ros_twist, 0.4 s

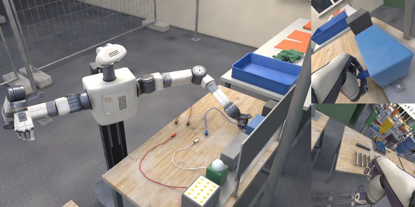R 317 -461 352, 0 0 -100, 100 0 0, 20, tips 17 22 106, 17 71 108, 6 44 75, -10 40 66, -22 39 59. L 422 729 34, 16 8 -98, 40 -92 -1, 4, tips 15 -32 107, 18 -59 108, 6 -45 63, -10 -43 56, -22 -42 51. Base. Camera 1457 -327 1221, -75 33 -57, 42 91 -3

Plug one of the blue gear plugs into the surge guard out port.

right_twist: {linear: {x: 0.000, y: 0.000, z: 0.000}, angular: {x: 0.00, y: 0.00, z: 0.00}}
right_gripper: {position: 0.020}
right_thumb: {thumb_x: 0.000, thumb_y: 0.000, thumb_z: 0.000}
right_index: {index_x: 0.000, index_y: 0.000, index_z: 0.000}
right_middle: {middle_x: 0.000, middle_y: 0.000, middle_z: 0.000}
right_ring: {ring_x: 0.000, ring_y: 0.000, ring_z: 0.000}
right_little: {little_x: 0.000, little_y: 0.000, little_z: 0.000}
left_twist: {linear: {x: 0.002, y: 0.000, z: 0.000}, angular: {x: 0.00, y: 0.00, z: 0.00}}
left_gripper: {position: 0.000}
left_thumb: {thumb_x: 0.000, thumb_y: 0.000, thumb_z: 0.000}
left_index: {index_x: 0.000, index_y: 0.000, index_z: 0.000}
left_middle: {middle_x: 0.000, middle_y: 0.000, middle_z: 0.000}
left_ring: {ring_x: 0.000, ring_y: 0.000, ring_z: 0.000}
left_little: {little_x: 0.000, little_y: 0.000, little_z: 0.000}
cmd_vel: {linear: {x: 0.000, y: 0.000}, angular: {z: 0.000}}
